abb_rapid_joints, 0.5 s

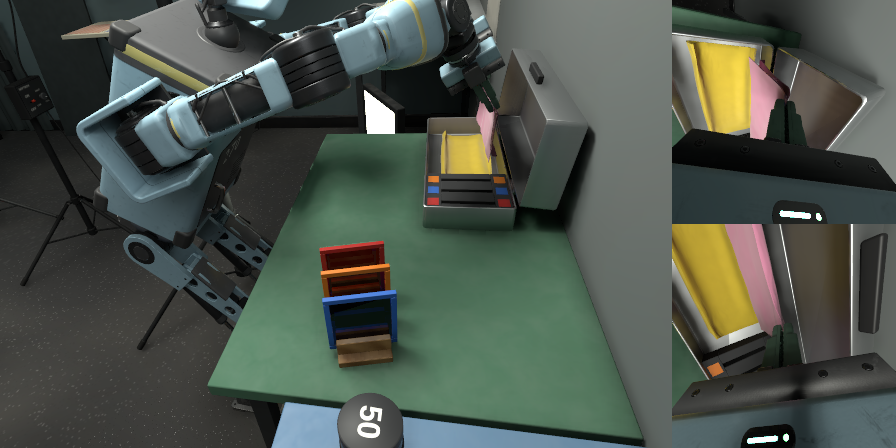R joints 142 5 -103 64 -88 66 -32, 682 24 187, 51 15 -85, 86 1 51, 2. L joints 124 39 -73 83 75 -81 -49, 682 229 182, 51 -12 -85, 86 0 51, 2. Torso joints 363. Base. Camera 570 -889 542, -21 78 -58, 98 20 -9
T_ROB_R: MoveAbsJ [141.8,4.6,-103.0,63.6,-87.6,66.1,-31.8], vmax, fine, tool0;
T_ROB_R: g_MoveTo 2.1;
T_ROB_L: MoveAbsJ [123.6,38.7,-73.3,83.0,74.5,-81.5,-49.0], vmax, fine, tool0;
T_ROB_L: g_MoveTo 2.2;
Set_torso [363.4];
Set_base [0.0,0.0,0.0];

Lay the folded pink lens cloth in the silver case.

T_ROB_R: MoveAbsJ [138.8,4.8,-105.1,65.3,-91.2,62.3,-29.4], vmax, fine, tool0;
T_ROB_R: g_MoveTo 0.2;
T_ROB_L: MoveAbsJ [119.6,39.5,-74.0,84.2,71.5,-77.6,-48.3], vmax, fine, tool0;
T_ROB_L: g_MoveTo 0.4;
Set_base [-0.1,-0.1,0.0];
